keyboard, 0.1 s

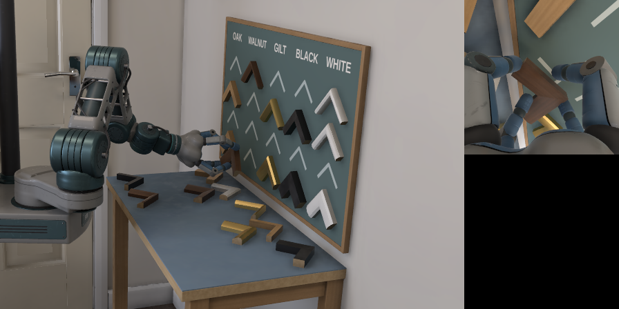R 9 524 1870, 90 25 36, 43 -69 -58, 84, tips 0 -51 157, 33 0 154, 0 53 158, -33 0 154. Base. Camera 641, 1 27 96, 100 -5 0

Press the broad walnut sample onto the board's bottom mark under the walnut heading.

> d9 r1 w4 i2 l4 x15
